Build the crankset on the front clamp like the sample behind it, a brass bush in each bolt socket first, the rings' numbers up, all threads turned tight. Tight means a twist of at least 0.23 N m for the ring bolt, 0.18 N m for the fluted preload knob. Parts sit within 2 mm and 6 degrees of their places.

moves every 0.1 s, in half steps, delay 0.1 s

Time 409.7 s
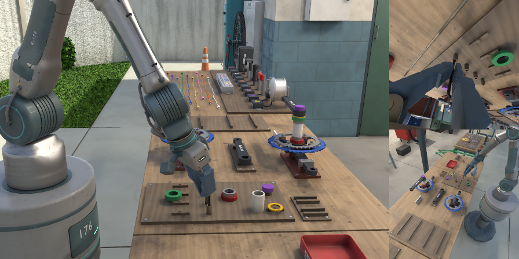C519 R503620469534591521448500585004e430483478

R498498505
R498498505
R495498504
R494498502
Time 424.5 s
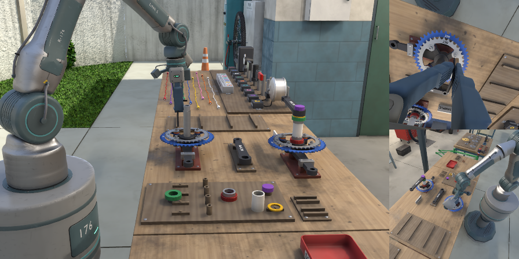C519 R485602584506600499497501600004e425485527

R486506497500510500500
R488506498502512499500
R495504498502512499500
R497504497500512500500
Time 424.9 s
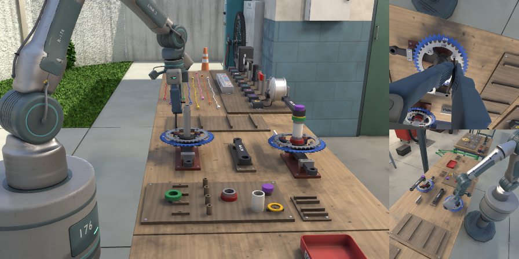C519 R483603584506600499504500600004e424485527

R498504496500512500500
R499504498500520500500
R497502499500528500500
R497500499499532498500
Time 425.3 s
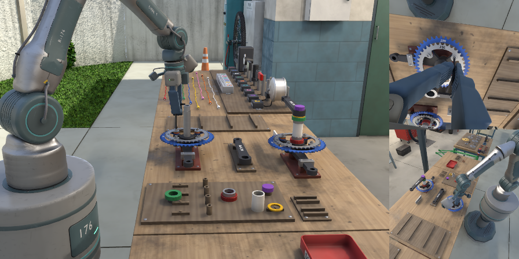C519 R483605583505600498517501599004e425486528

R497500497499532498500
R498500496502534499500
R499500498502534499500
R499500498502526499500
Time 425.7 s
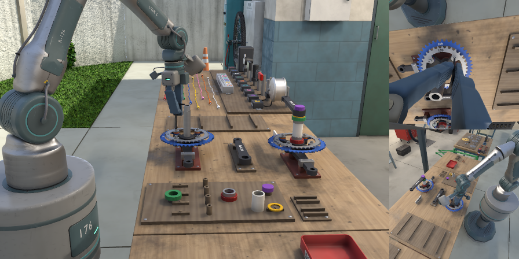C519 R483605583505600497536501593004e425486528

R497498499500488500500
hold
hold
hold
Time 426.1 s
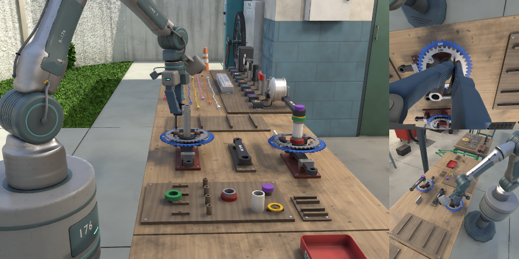C519 R483605583505600497536501593004e425486528

hold
R497496499500496500500
R497494499501494497500
R497490499
R497486499500498500500
